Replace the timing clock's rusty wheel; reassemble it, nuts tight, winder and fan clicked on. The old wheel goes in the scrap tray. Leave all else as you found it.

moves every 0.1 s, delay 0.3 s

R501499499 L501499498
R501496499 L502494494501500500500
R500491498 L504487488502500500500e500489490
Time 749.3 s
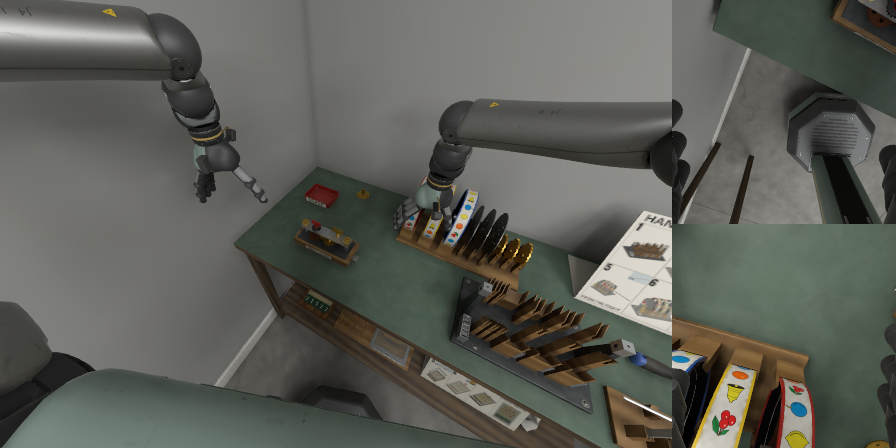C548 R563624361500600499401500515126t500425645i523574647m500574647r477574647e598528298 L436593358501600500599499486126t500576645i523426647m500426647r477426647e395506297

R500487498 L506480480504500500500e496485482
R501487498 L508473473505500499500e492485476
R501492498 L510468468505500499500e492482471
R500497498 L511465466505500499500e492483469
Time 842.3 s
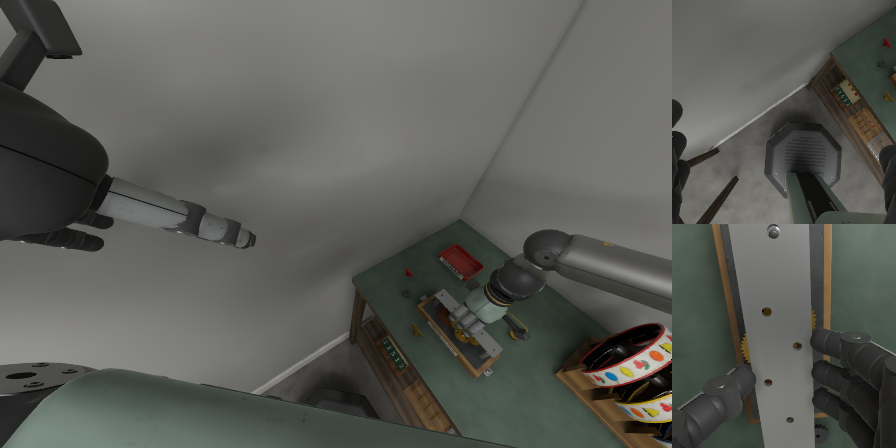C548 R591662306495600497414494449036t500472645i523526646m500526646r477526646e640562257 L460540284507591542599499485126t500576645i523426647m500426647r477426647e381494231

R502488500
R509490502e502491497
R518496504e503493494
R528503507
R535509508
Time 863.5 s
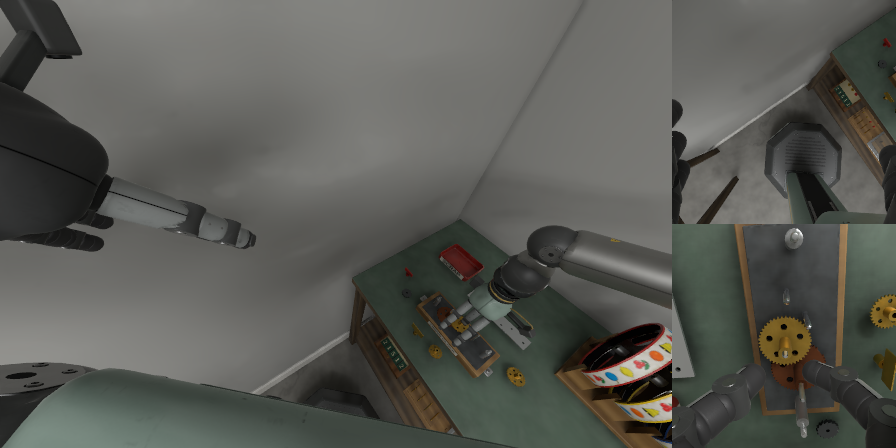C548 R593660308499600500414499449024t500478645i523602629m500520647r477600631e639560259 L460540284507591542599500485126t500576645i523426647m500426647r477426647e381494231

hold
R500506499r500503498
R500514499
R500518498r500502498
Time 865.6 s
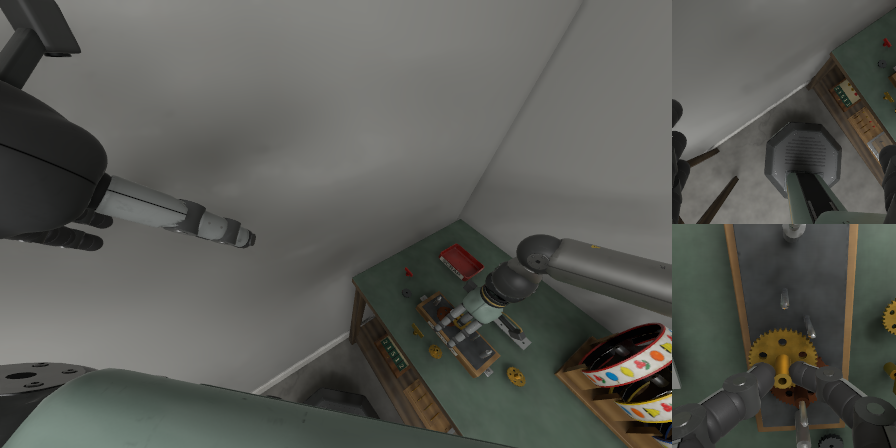C548 R593664308499600500414499449007t500485645i523595635m500510646r477595636e639560259 L460540284507591542599500485126t500576645i523426647m500426647r477426647e381494231

R495489521i500496502r500495503
R493500532i500496502r500495503
R492509539i500499500
R490516543i500498501
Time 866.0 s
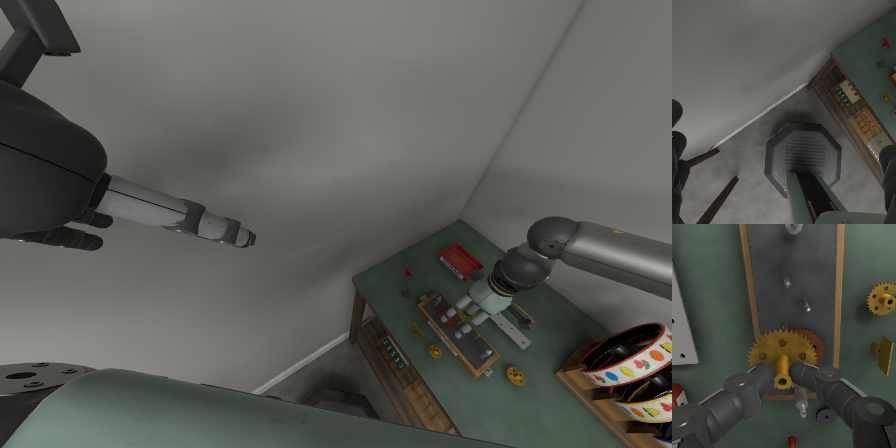C548 R592655312499600500414499449007t500485645i523589640m500511646r477586641e638558262 L460540284507591542599500485126t500576645i523426647m500426647r477426647e381494231

R490521547i500497501e472508540
R490524545
R492524540
R493523532
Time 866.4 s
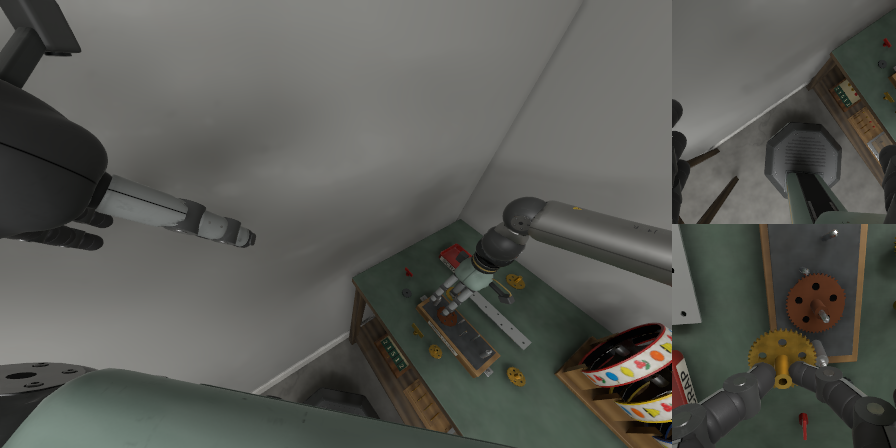C548 R589660329499600499414499449007t500486645i523585641m500511647r477583643e628561278 L460540284507591542599500486126t500576645i523426647m500426647r477426647e381493231

R495520526
R497517518
R498514510
R499509504
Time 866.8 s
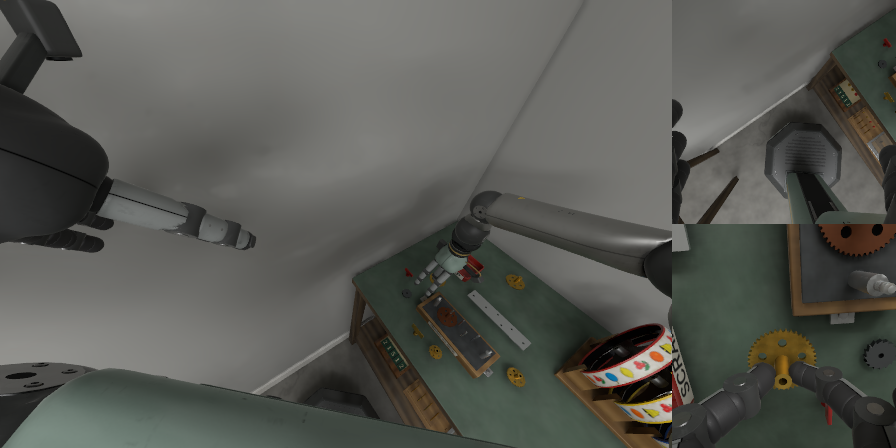C548 R585671345499600499414499449007t500486645i523582643m500511647r477583643e617567289 L460541284507591542599499485126t500576645i523426647m500426647r477426647e381494230

hold
R500499499
hold
hold
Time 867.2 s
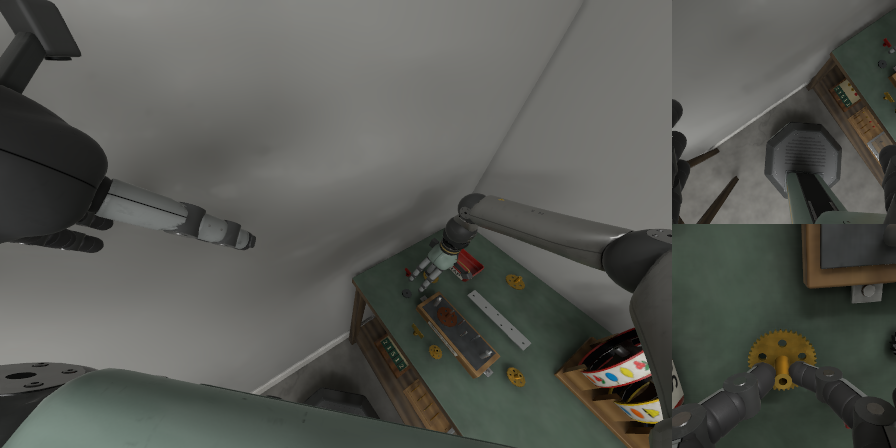C548 R585676350499600500414499449007t500486645i523582643m500511647r477583643e613569291 L460541284507591542599499485126t500576645i523426647m500426647r477426647e381494230

R500502498
R500507497m500493498
R500508498t500502499m500497499
R499506499t500499500m500500499
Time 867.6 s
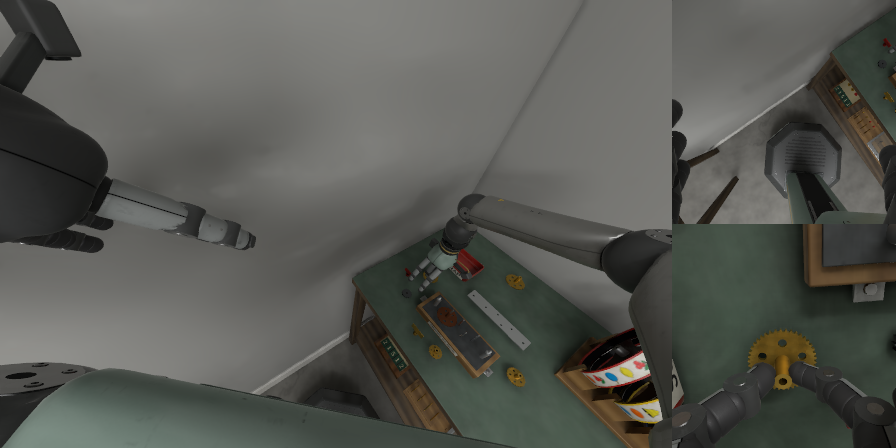C548 R585676350499600500414499449007t500486645i523582643m500511647r477583643e613570291 L460541284507591542599499485126t500576645i523426647m500426647r477426647e381494230

R499503499m500500499
Rt500499500m500501500
Rt500499500m500501500
Rt500497500m500503500
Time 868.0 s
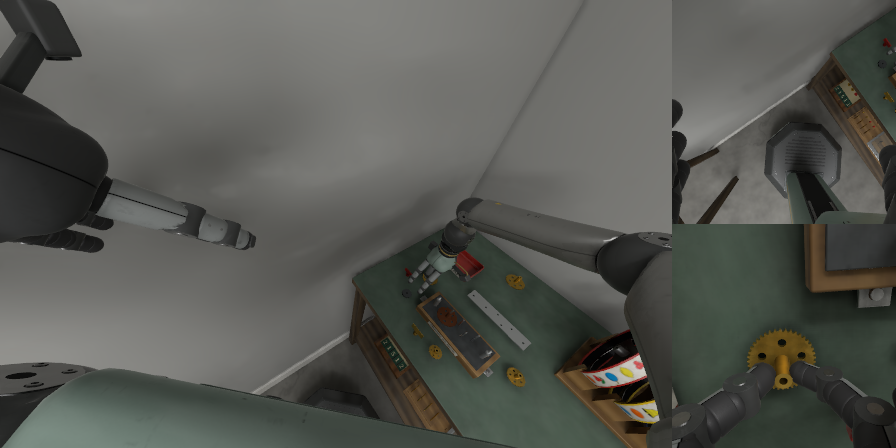C548 R585680350499600500414499449009t500485645i523582643m500512647r477583643e613571291 L460541284507591542599499485126t500576645i523426647m500426647r477426647e381494230

Rt500493500i500505498m500507500r500505497
Ri500512493m500507500r500512493
Rt500496500i500515490r500515490
Rt500499500i500513491r500514491
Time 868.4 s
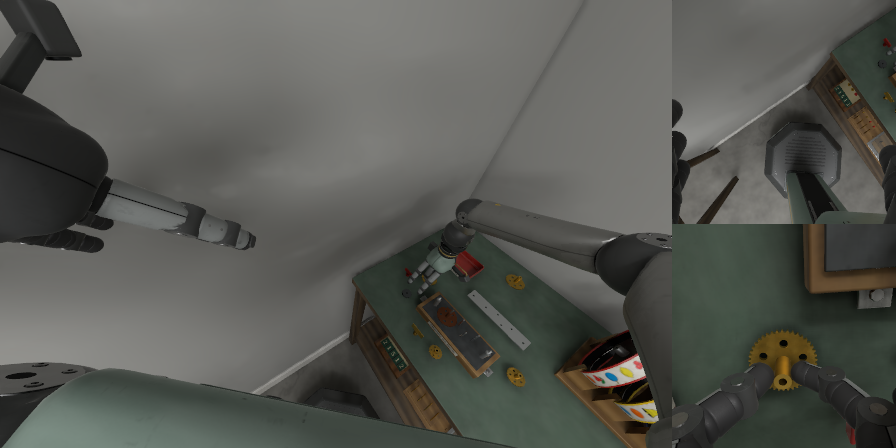C548 R585680350499600500414499449013t500483645i523582643m500513647r477583643e613571291 L460541284507591542599499485126t500576645i523426647m500426647r477426647e381494230

R500496499i500509493r500509493
R500487497i500506495r500506495
R500477493i500504497
R501471483r500502498
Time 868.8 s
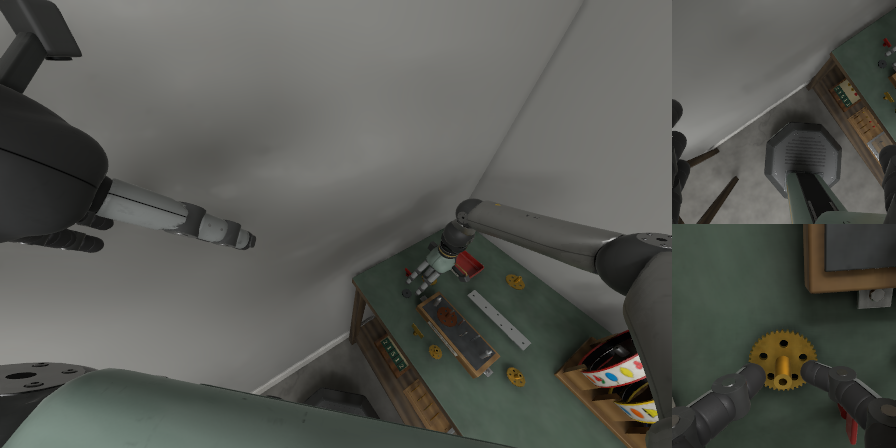C548 R585680350499600500414499449023t500478645i523596634m500519647r477596634e613571291 L460541284507591542599499485126t500576645i523426647m500426647r477426647e381494230

R501469472500501500500
R501471461e528483474
R502474454e528484471
R502479452e526489469
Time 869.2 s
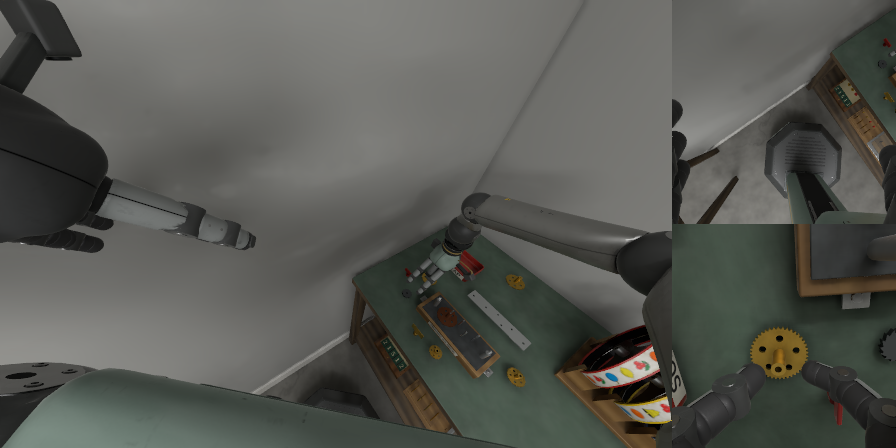C548 R585670345499600500414499449024t500478645i523603629m500520647r477602630e621565285 L460541284507591542599499485126t500576645i523426647m500426647r477426647e381494230

R501485456e521492472
R501492463
R500497469
R500504478
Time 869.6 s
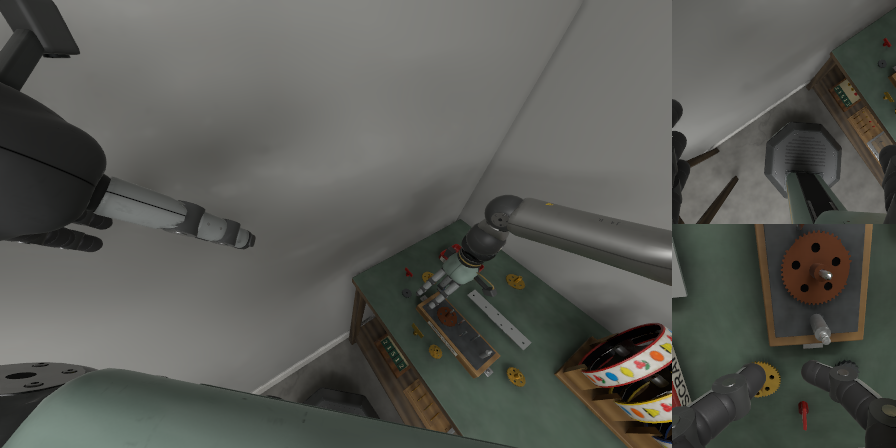C548 R586660326499600501414500450024t500478645i523602629m500520647r477602629e632560273 L460540284507591542599499485126t500576645i523426647m500426647r477426647e381494231

R500508486
R500506494
hold
hold
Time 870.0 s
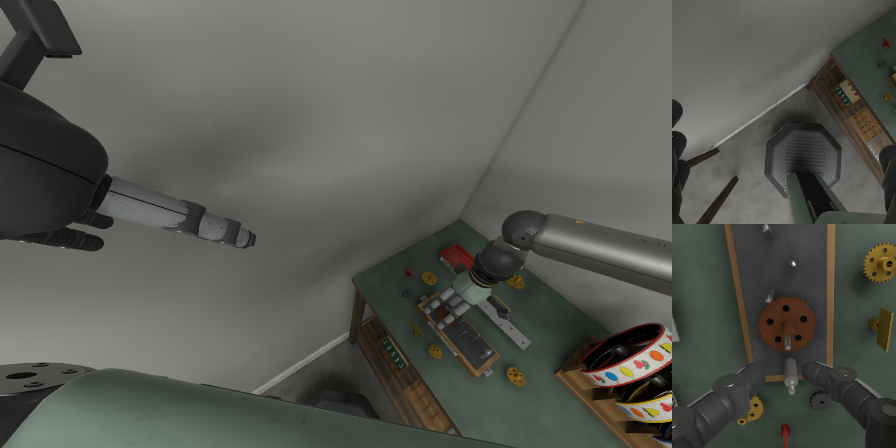C548 R586660314499600500414499450024t500478645i523602629m500520647r477602629e635560267 L460540284507591542599499485126t500576645i523426647m500426647r477426647e381494231

hold
R499507499
R499516498
R500519498
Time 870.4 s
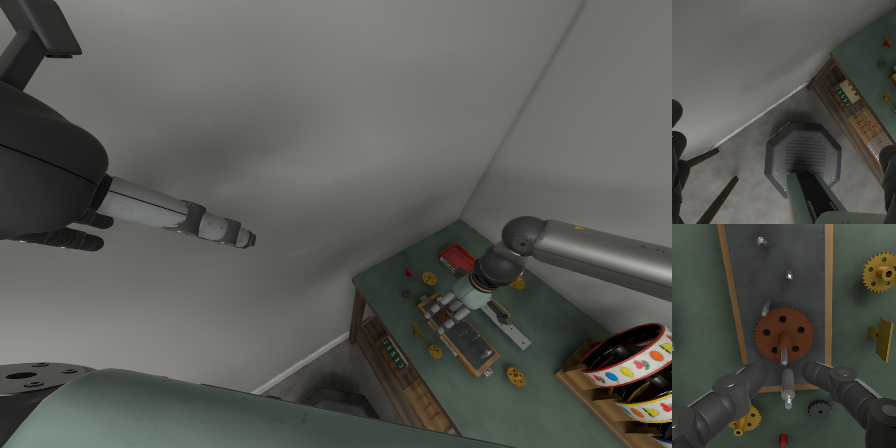C548 R586661314499600500414499450024t500478645i523602629m500520647r477602629e635561267 L460540284507591542599499485126t500576645i523426647m500426647r477426647e381494231

R501518499t500502500m500498500
R500514500t500505500m500495500
R499510499
Rt500505500m500495500
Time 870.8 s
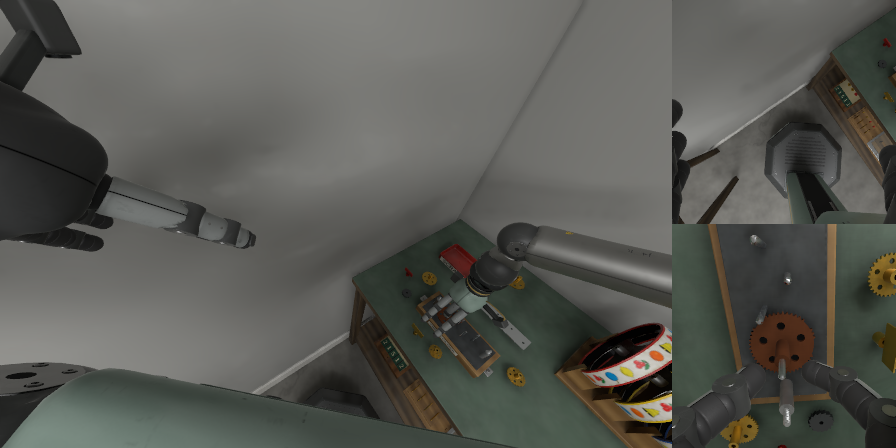C548 R586667313499600500414499450024t500478645i523602629m500520647r477602629e634564268 L460540284507591542599499485126t500576645i523426647m500426647r477426647e381494231

Rt500505500m500495500
R500499500t500505500m500495500
Rt500505500m500495500
Rt500501500m500498500
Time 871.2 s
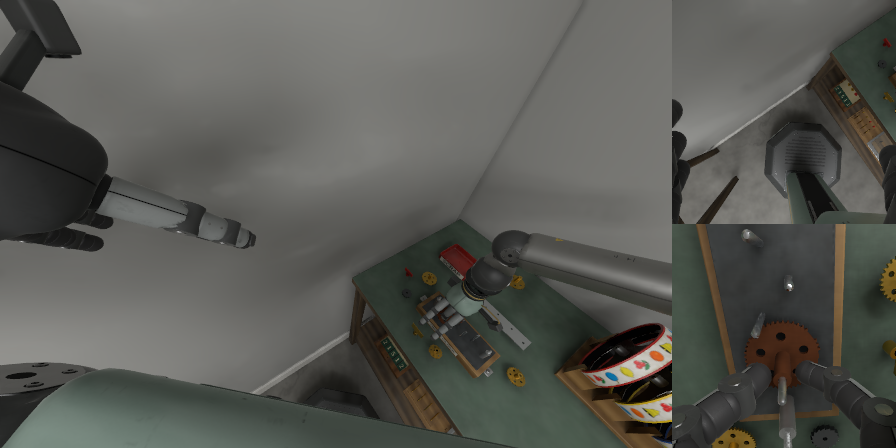C548 R586671313499600500414499450014t500483645i523602629m500515647r477602629e634566268 L460540284507591542599499485126t500576645i523426647m500426647r477426647e381494231

Rt500503498i500499501m500494497r500498502
R500498499t500505498i500495504m500491496r500495504
R500492499i500493506r500494505
R499484499t500506498i500493506m500491497r500494505
R499477499i500494505r500494505
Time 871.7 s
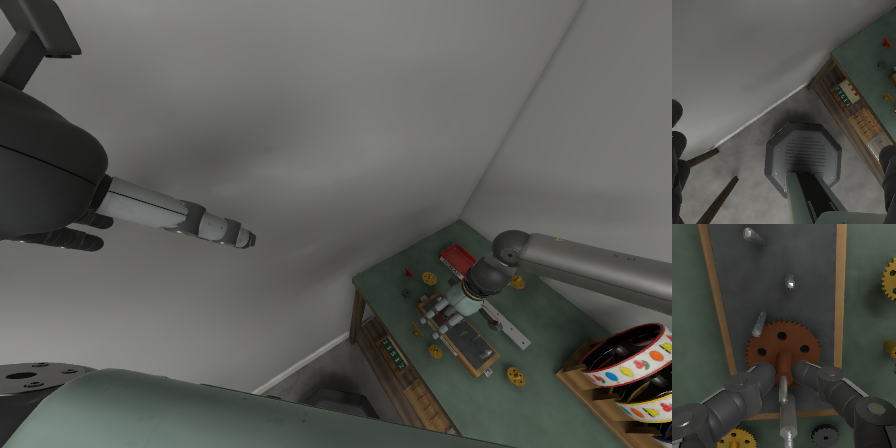C548 R586671314499600500414499450008t500485645i523602630m500512647r477602630e634566268 L460540284507591542599499485126t500576645i523426647m500426647r477426647e381494231

R499474499r500493505
R499473499
R500476500i500498501r500493504e502486499
R502482504i500498501r500493504
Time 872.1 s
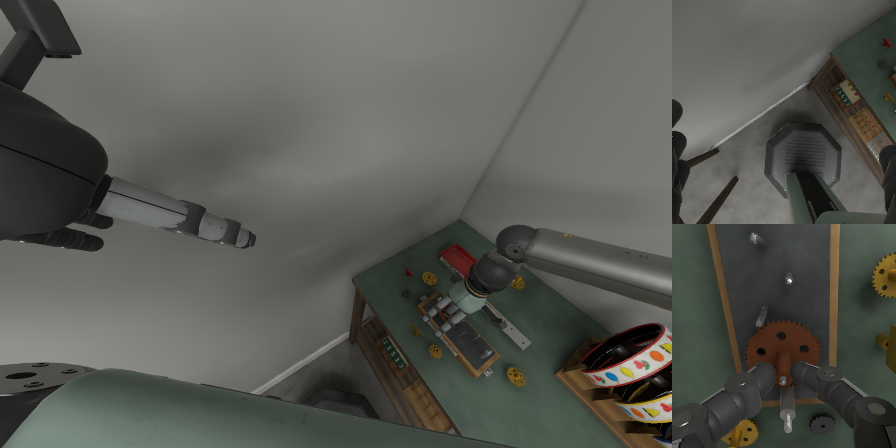C548 R586664313499600500414499449008t500486645i523594636m500511647r477595636e635562267 L460540284507591542599499485126t500576645i523426647m500426647r477426647e381494231

R506489509r500493504e499489503
R510494518i500497502r500494503e496489508
R515499526i500495503e494493512
R521503535e491499515
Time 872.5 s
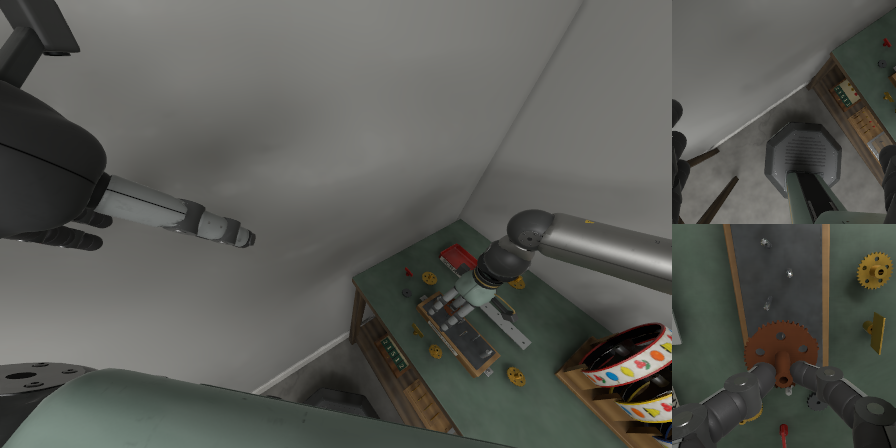C548 R587655315499600500414499449008t500486645i523591638m500511647r477587640e636557267 L460540284507591542599499485126t500576645i523426647m500426647r477426647e381493231

R524506540e489503518
R525509542i500497501e486503521 Le499498502
R526510543e482503524
R527510544501500500500i500497501
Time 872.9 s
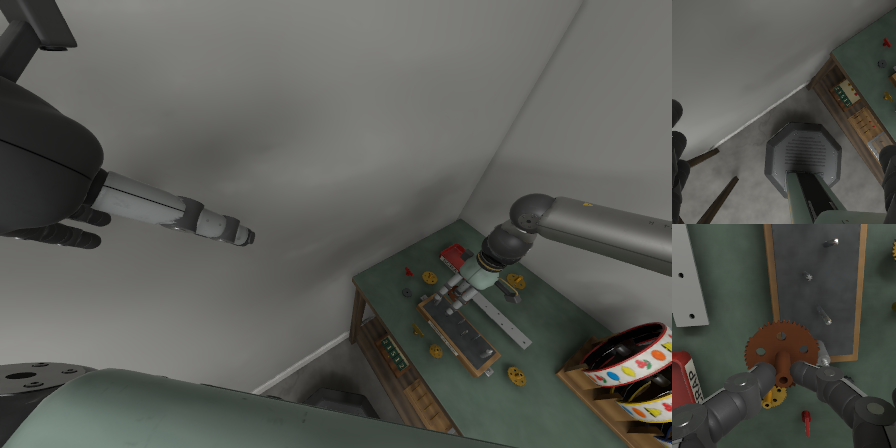C548 R594655328499600500414499450007t500486645i523587641m500511647r477582643e632555273 L460540284507591542599499485126t500576645i523426647m500426647r477426647e381494230

R525512542
R524512539
R521511535
R518510529
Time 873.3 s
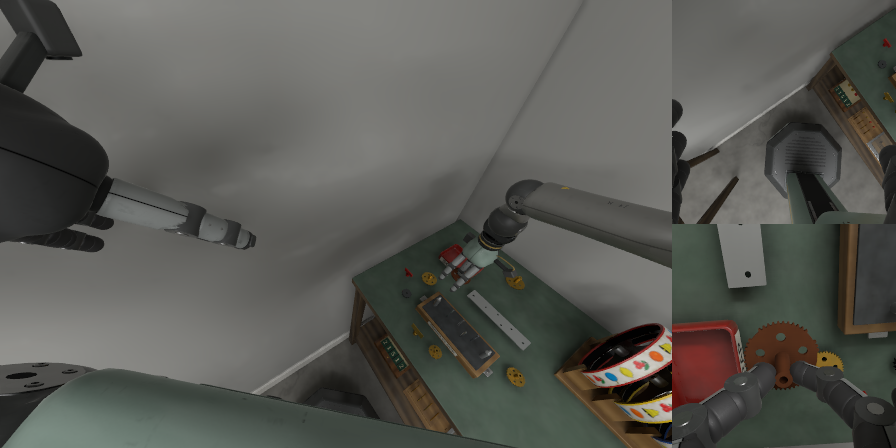C548 R606661347498600500414498449007t500486645i523583642m500511647r477582643e623558284 L460541284507591542599500485126t500576645i523426647m500426647r477426647e381494231

R514509522
R509509515
R505508508
R502505503
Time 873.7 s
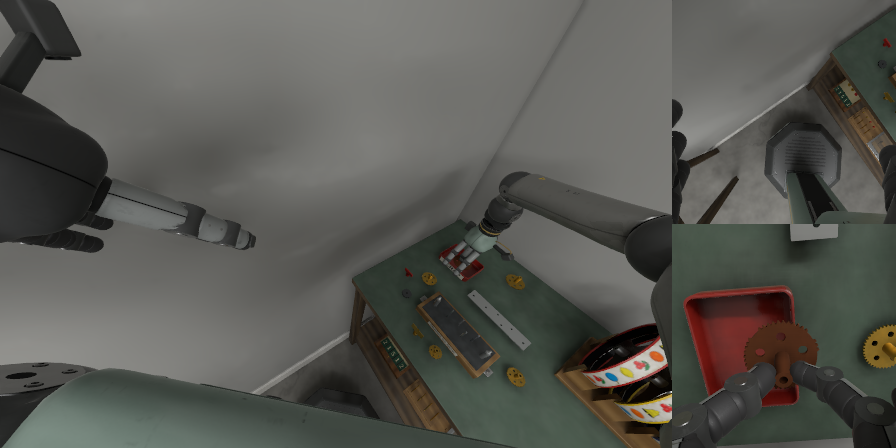C548 R614666361498600500414498449007t500486645i523583642m500511647r477582643e610564294 L460540284507591542599500485126t500576645i523426647m500426647r477426647e381494230

hold
hold
hold
R502505500500500501500
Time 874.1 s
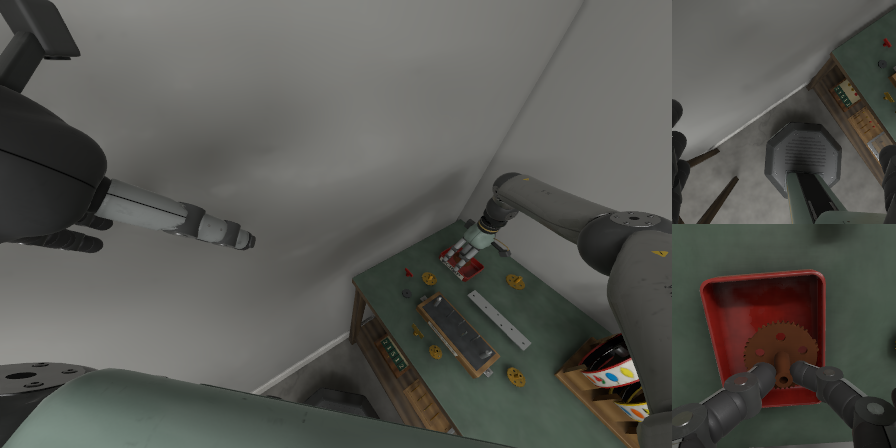C548 R616670365498600500414499449007t500486645i523583642m500511647r477582643e606567297 L460540284507591542599499485126t500576645i523426647m500426647r477426647e381494230

R504512502500500502500
R502516501500500503500
R501516500499500503500t500504498m500493497
R500513499t500501499m500498499
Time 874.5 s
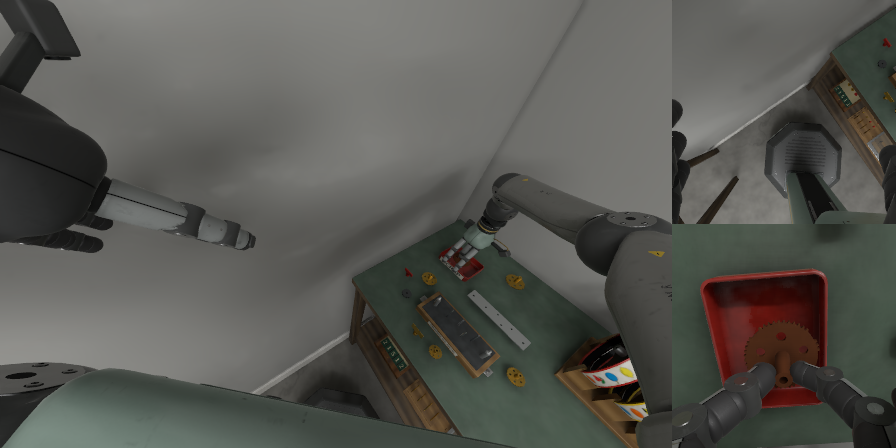C548 R616671365498600500414498449007t500486645i523583642m500511647r477582643e604568298 L460540284507591542599499485126t500576645i523426647m500426647r477426647e381494231

R498508500t500499500m500501500
R500504498
Rt500499500m500501500
R500499498501500500500t500499500m500501500
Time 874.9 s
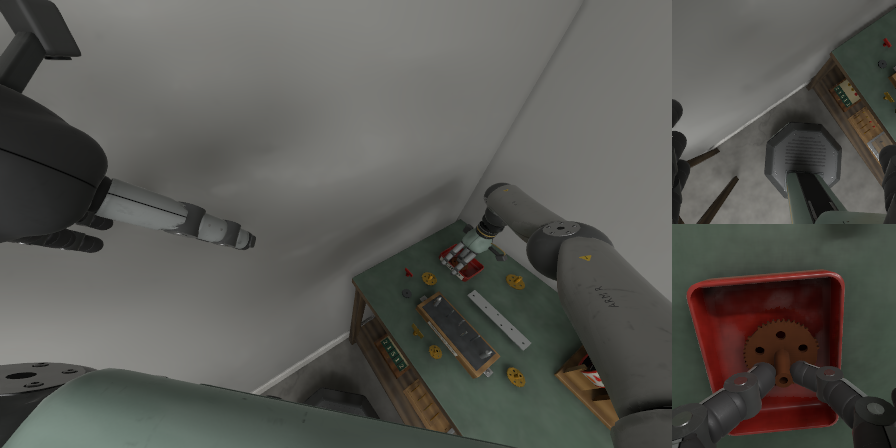C548 R617678366494600499414494449009t500485645i523583642m500512647r477582643e592578301 L460540284507591542599499486126t500576645i523426647m500426647r477426647e381494230

Rt500496500m500503500
Rt500493500i500507496m500507500r500507496
Rt500494500i500513492r500513492
Rt500496500i500515490r500515491
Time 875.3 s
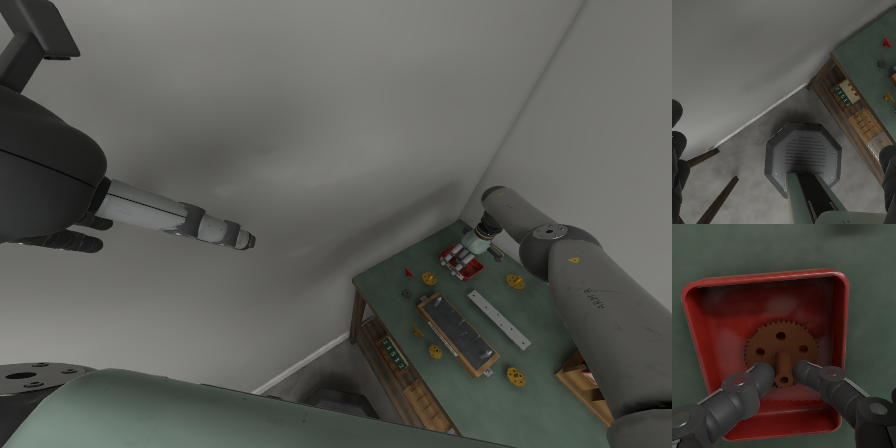C548 R617679366494600500414495449012t500484645i523583642m500514647r477582643e593578302 L460540284507591542599499485126t500576645i523426647m500426647r477426647e381494230

R499498497i500513491m500502499r500513491
R500494497500498499500r500509493
R502487496501495499500i500505496r500506495
R508485493502489497500
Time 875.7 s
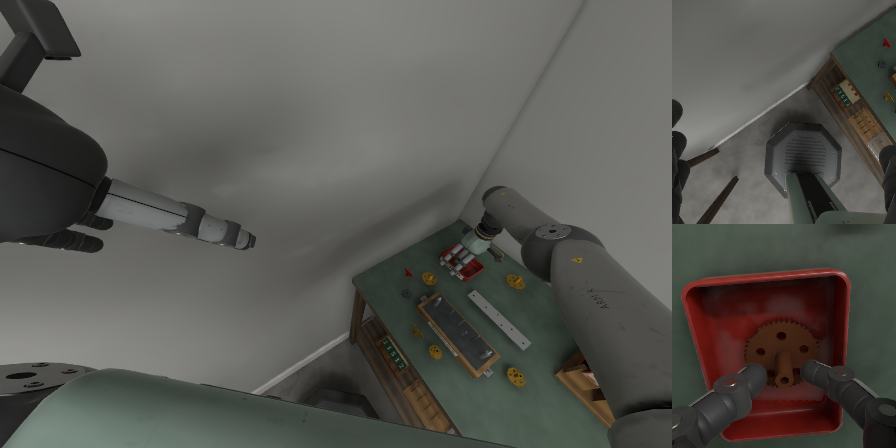C548 R617679366494600500414495449023t500478645i523595635m500520647r477595635e593578301 L460540284507591542599499485126t500576645i523426647m500426647r477426647e381494230

R517486489503480495500
R526490485503471493500i500501499
R533492482503463490500
R537495480502459488500
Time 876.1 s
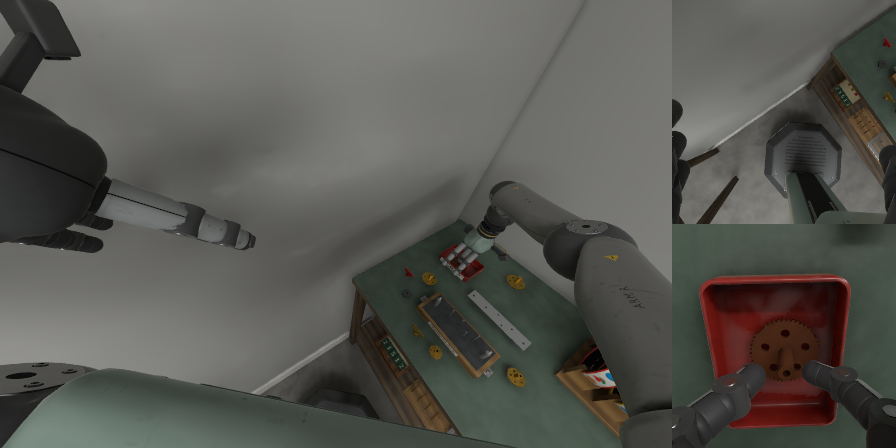C548 R620675365498600501421499439024t500478645i523602630m500520646r477602630e606570296 L460541284507591542599499485126t500576645i523426647m500426647r477426647e381494230

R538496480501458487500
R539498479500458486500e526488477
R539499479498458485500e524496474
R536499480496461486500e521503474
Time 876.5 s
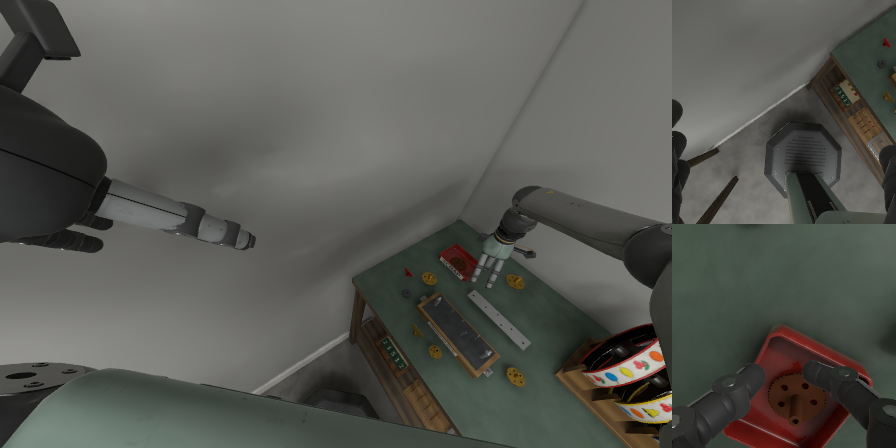C548 R635672358511599508466511407024t500478645i523602629m500520646r477602629e620562286 L460540284507591542599499485126t500576645i523426647m500426647r477426647e381494231

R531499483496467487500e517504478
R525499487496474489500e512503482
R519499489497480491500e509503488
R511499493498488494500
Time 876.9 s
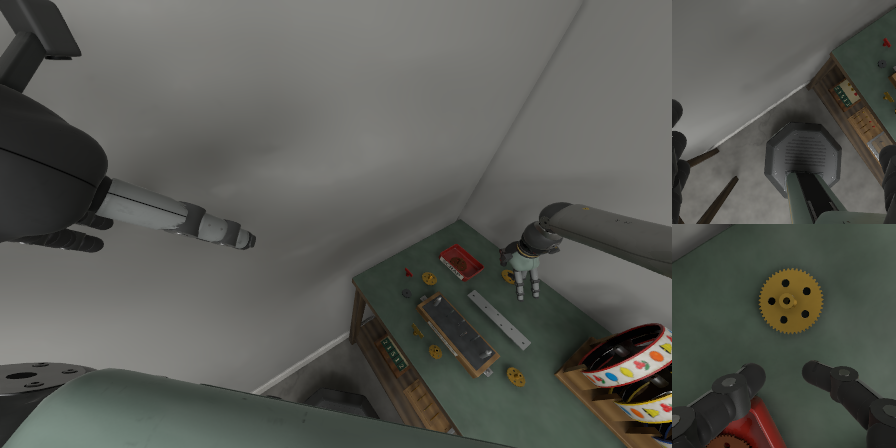C548 R650672351523596515521510403024t500478645i523602629m500520646r477602629e628561278 L460540284507591542599499485126t500576645i523426647m500426647r477426647e381494231

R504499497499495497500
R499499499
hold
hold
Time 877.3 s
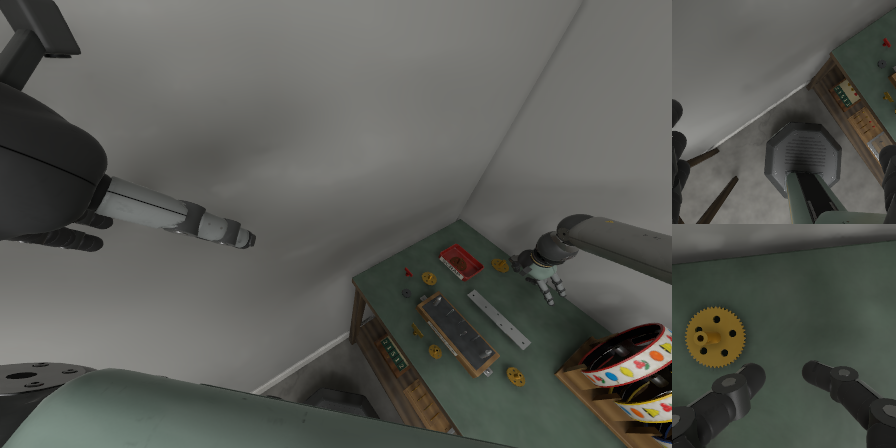C548 R659672347531593519551501414024t500478645i523602629m500520646r477602629e632561272 L460540284507591542599500486126t500576645i523426647m500426647r477426647e381494231

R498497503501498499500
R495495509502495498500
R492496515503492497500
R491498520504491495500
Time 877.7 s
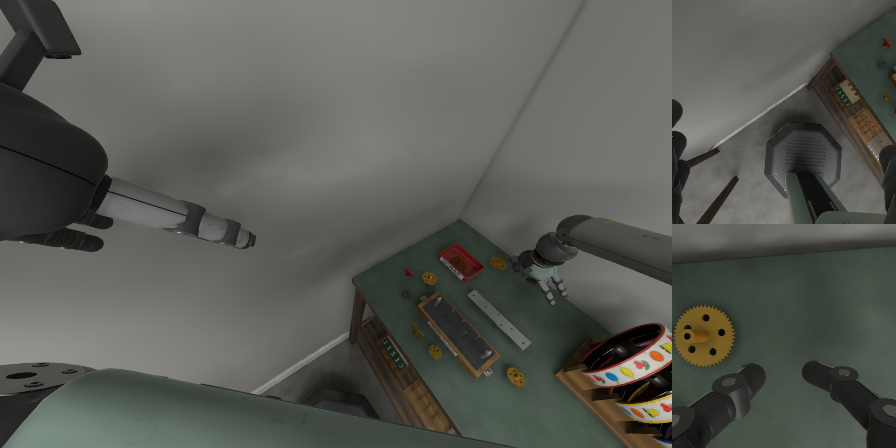C548 R659672347531593519551501414024t500478645i523602629m500520646r477602629e632561271 L460540284507591542599500485126t500576645i523426647m500426647r477426647e381494231

R490500522505490494500
R489502523505490494500
R490503519504491495500
R491502517504492495500e496510504
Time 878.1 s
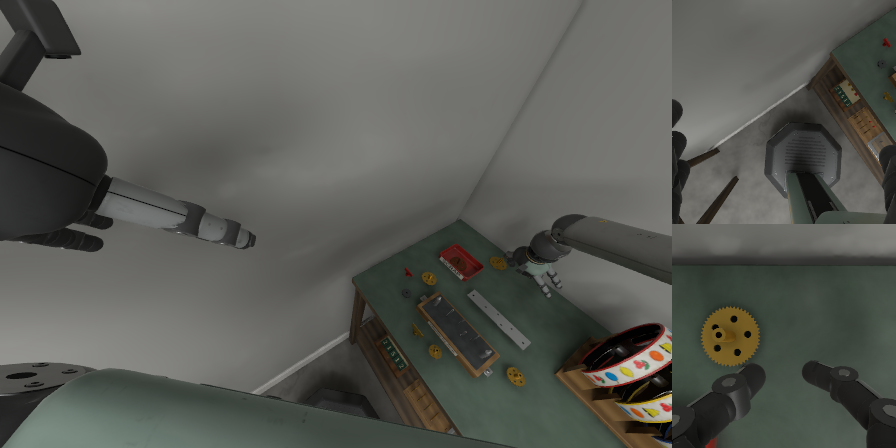C548 R656671355534590528561501421024t500478645i523602629m500520646r477602629e631561274 L460540284507591542599500485126t500576645i523426647m500426647r477426647e381494231

R495500510503495497500e499510500
R498500503
hold
R499499499
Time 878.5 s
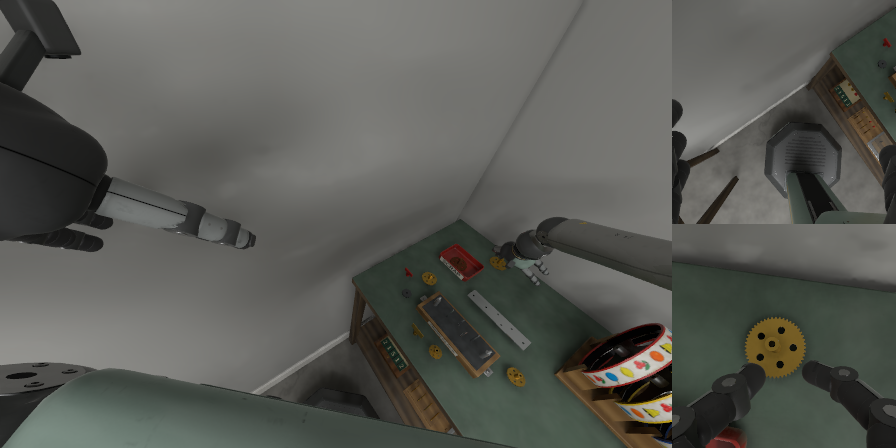C548 R652672363536586537571501430024t500478645i523602629m500520646r477602629e629565275 L460540284507591542599499485126t500576645i523426647m500426647r477426647e381494230

hold
R503501501
R508505502
R509510502
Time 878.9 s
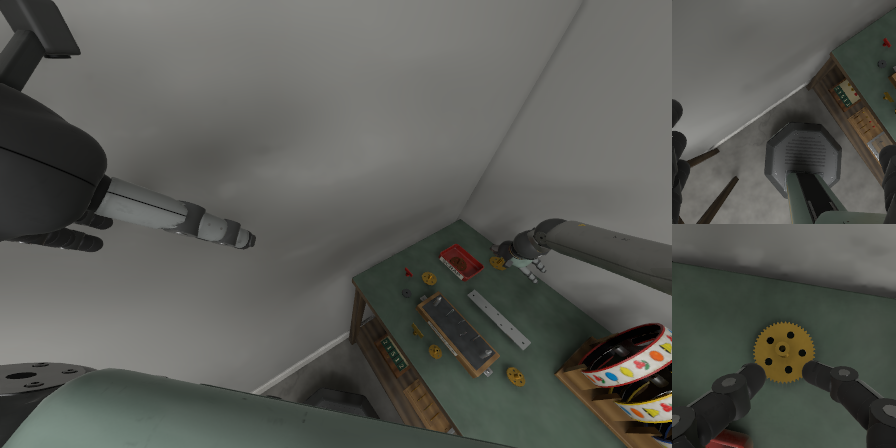C548 R652672364536585538571501430024t500478645i523602629m500520646r477602629e629565275 L460540284507591542599500485126t500576645i523426647m500426647r477426647e381494231

R506512502t500501500
R503511501t500504500m500497500
R501511499t500505500m500496500
R499507499t500505500
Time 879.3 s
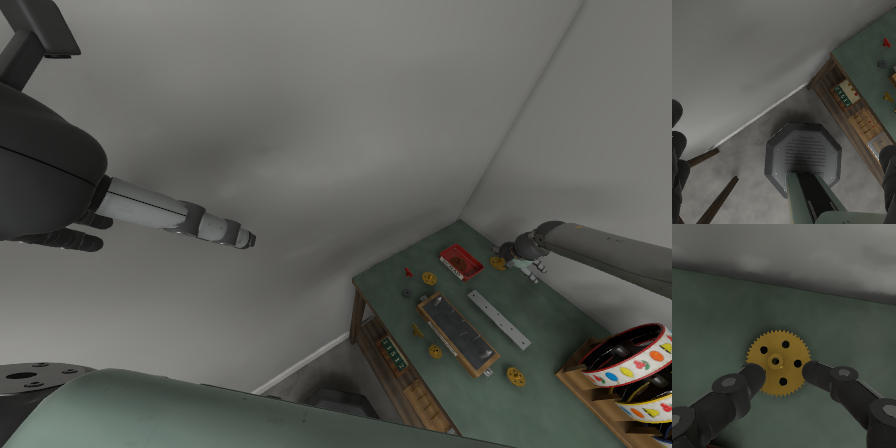C548 R655676365536585538571501430024t500478645i523602629m500520646r477602629e627568277 L460540284507591542599500485126t500576645i523426647m500426647r477426647e381494231

Rt500499500m500496500
R500498499500500499500m500496500
R500498499m500496500
Rm500496500
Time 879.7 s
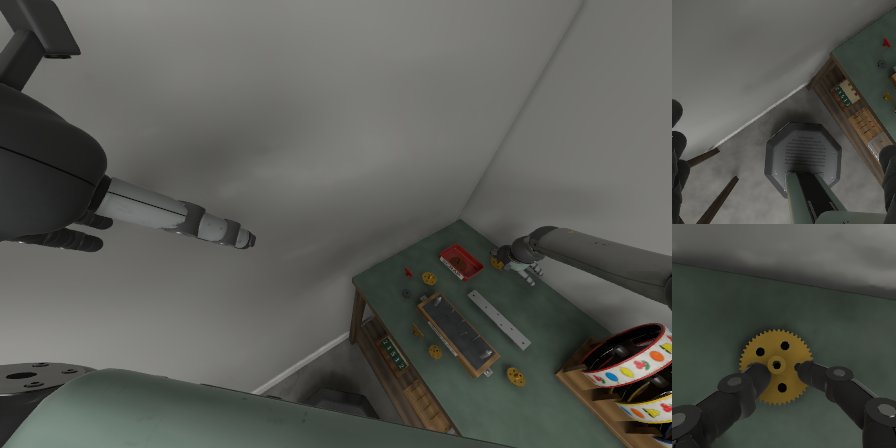C548 R656680365536585538572501430016t500482645i523602629m500516646r477602629e626570278 L460540284507591542599500485126t500576645i523426647m500426647r477426647e381494230

Rm500496500
Rm500496500
Rm500496500
Rm500496500
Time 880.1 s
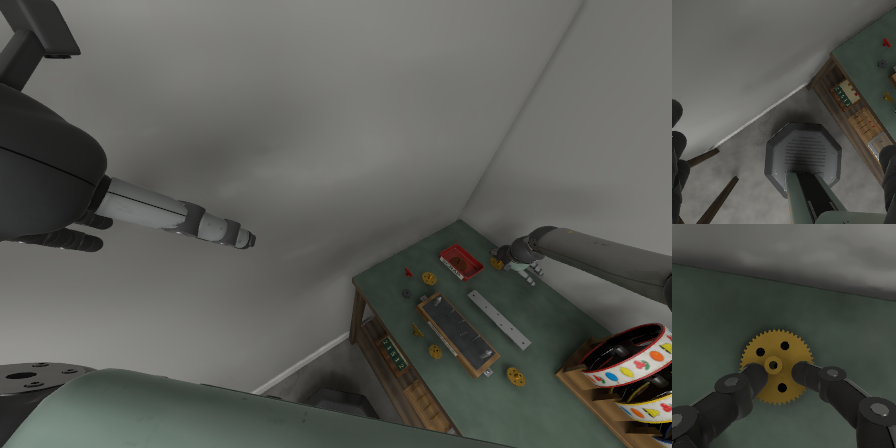C548 R656680365536585538572501430014t500480645i523602629m500512646r477602629e626570278 L460540284507591542599500485126t500576645i523426647m500426647r477426647e381494231

Rm500496500
Rt500501500m500498500
R499498499t500505499i500498501m500496498r500499501
R498492499500501500500t500501500i500501500m500499500r500501500
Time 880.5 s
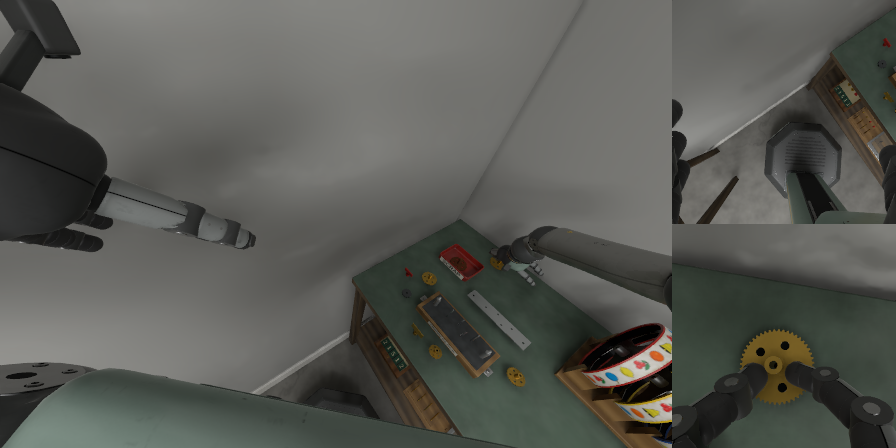C548 R656680365536585538572501430010t500480645i523602629m500507646r477602629e626570278 L460540284507591542599500485126t500576645i523426647m500426647r477426647e381494231

R497486498500504500500t500504500m500498501
R490482493500509500500t500505500m500499501
R482481488500515500500
R473480483500521500500t500505500
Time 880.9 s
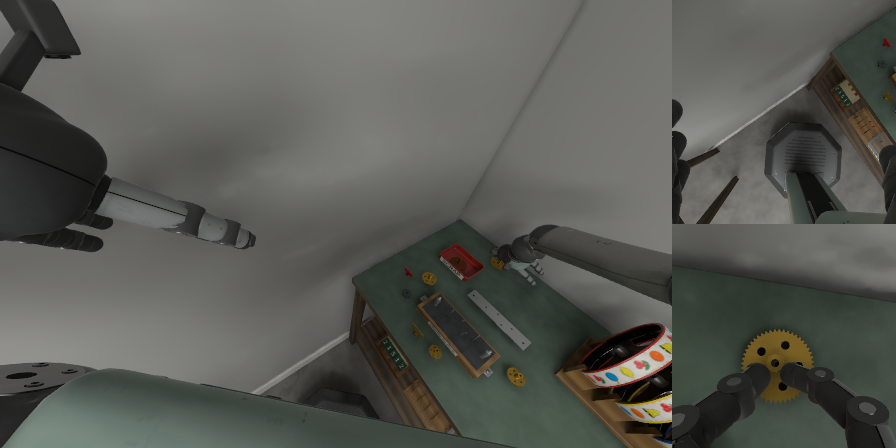C548 R655677365537585537570501428006t500482645i523603629m500505646r477603629e627569278 L460540284507591542599500485126t500576645i523426647m500426647r477426647e381494230

R465481477500526500500t500505500
R459481474500529500500t500505500
R458482472499530500500t500505500
R457484471499531500500t500505500e476497527
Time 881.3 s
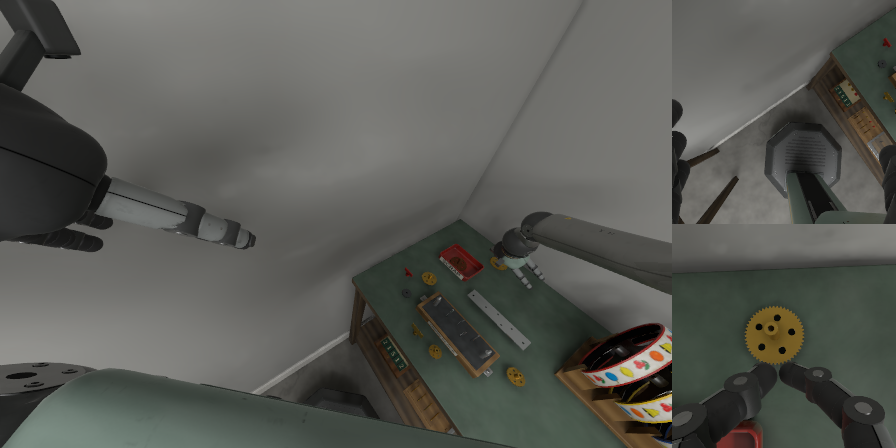C548 R645669357546585525546501411000t500487645i523603629m500504647r477601630e627565279 L460540284507591542599500485126t500576645i523426647m500426647r477426647e381494231

R456486471499531500500t500502499m500497499e471490531
R455486471499532500500t500503498i500497503m500494497r500499500e466481534
R456487470499532500500t500503498i500494505m500493497r500498502e464471532
R457488469499532500500i500494505r500497502e464469528
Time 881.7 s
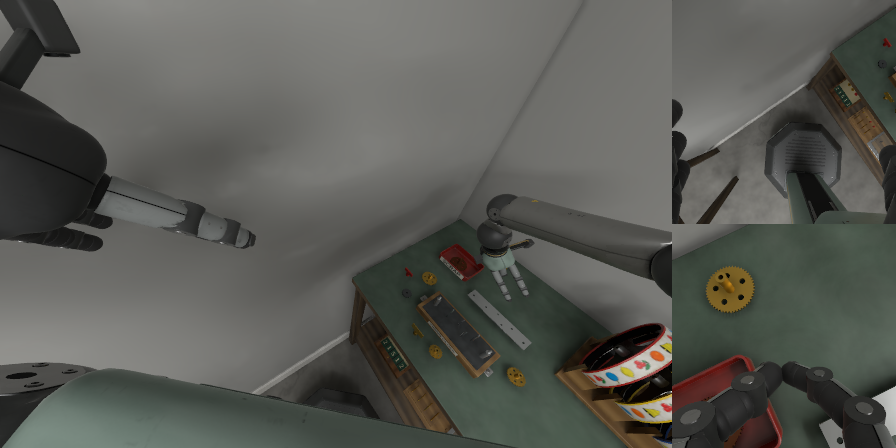C548 R627663345551586502503501400000t500491645i523603629m500506647r477601630e619563288 L460540284507591542599500486126t500576645i523426647m500426647r477426647e381494230

R458488469499532500500r500498501e466474522
R458490469498532500500i500495504r500499501e472481517
R460491470498530501500i500495504e479485511
R463492472499528501500r500502498e485486507
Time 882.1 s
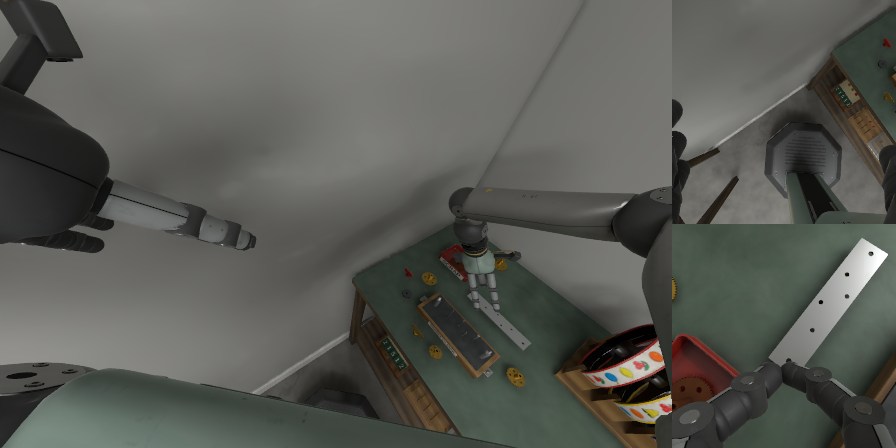C548 R609658331547586478458501409000t500490645i523597634m500504646r477596635e605551299 L460541284507591542599499485126t500576645i523426647m500426647r477426647e381494231

R468495475499525500500t500503499m500495498e488487505
R473497480499521501500i500499500e490490504
R478498483499517501500r500497502e494493502
R485501488499511500500t500502499r500495503
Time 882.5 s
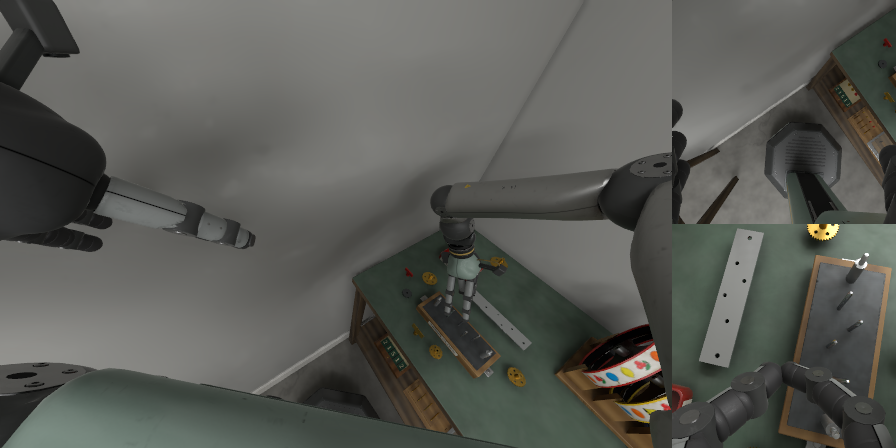C548 R595654320536585462428500431000t500490645i523593637m500504646r477595635e600546301 L460540284507591542599499486126t500576645i523426647m500426647r477426647e381494231

R491504492500507500500i500499501m500496498
R496504496
R499502498500501501500
hold
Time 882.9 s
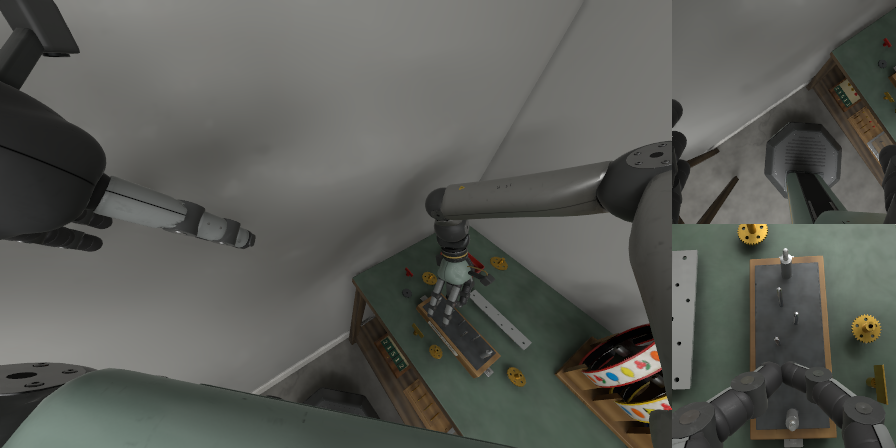C548 R586655314527585454414499449000t500490645i523592637m500504647r477591638e598543302 L460540284507591542599499485126t500576645i523426647m500426647r477426647e381494231

R501499499
hold
hold
hold
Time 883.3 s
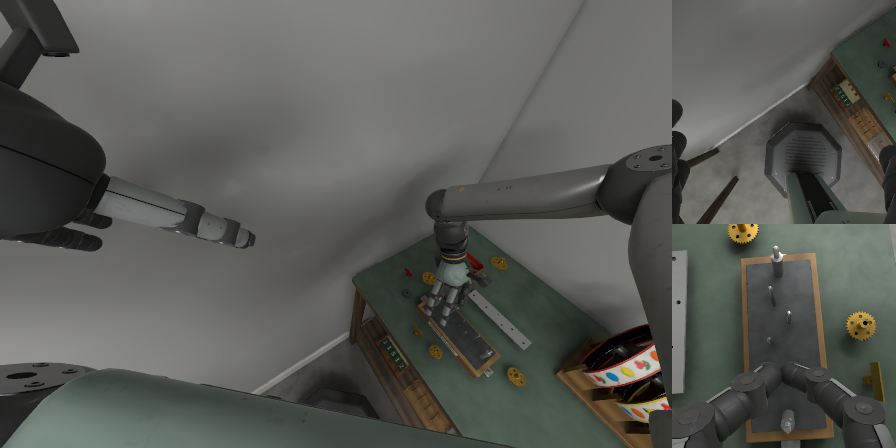C548 R586655314526585454414499449000t500490645i523591638m500504646r477590638e598544302 L460540284507591542599499485126t500576645i523426647m500426647r477426647e381494231

R501500499
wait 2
R500499499
hold
R503499501500497500500t500501499i500501499m500498499r500501499
R510498507500492500500t500496500i500505496m500505500r500506497
R519499513500485500500t500489500i500510492m500514500r500510493
R528502519500478500500t500487500i500511492m500516500r500510492
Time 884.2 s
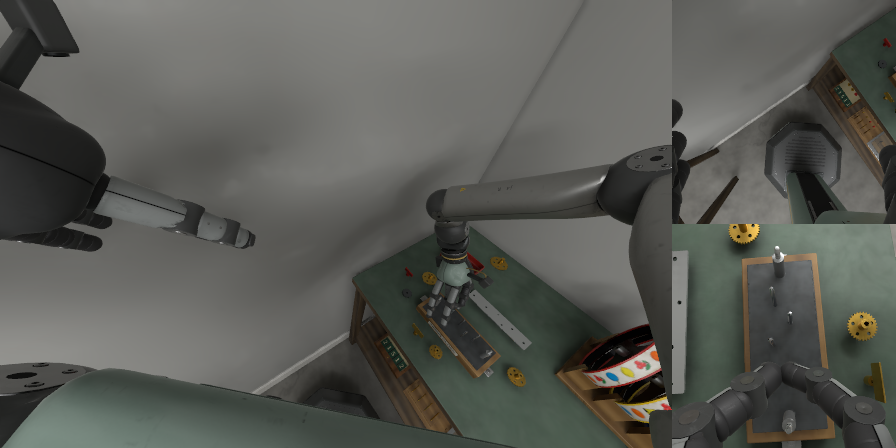C548 R587655314527585454415499448000t500490645i523591638m500504646r477590638e598544302 L460540284507591542599499485126t500576645i523426647m500426647r477426647e381494231

R534505524501473500500t500490500r500505495
R540506529501468500500
R544507530501465500500t500498500e507501497
R544509531501465500500e519510492
